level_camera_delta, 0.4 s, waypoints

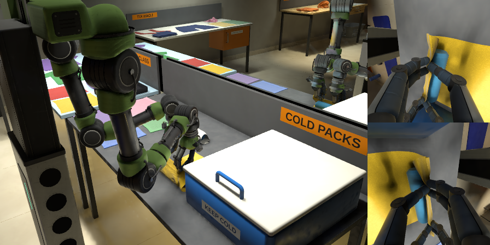R -42 761 1187, -37 89 -27, -73 -45 -51, 0, tips 0 -7 145, 12 4 146, -12 4 147. L -110 761 1292, -37 89 -26, 73 45 52, 0, tips 0 6 145, 12 -6 146, -12 -6 146. Base. Camera 1644, -2 42 91, 100 4 0

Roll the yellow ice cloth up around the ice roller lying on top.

R527509520494500509501t500525485i500483491m500481490 L529509519495500508500t500474485i500519491m500519490 B500500500
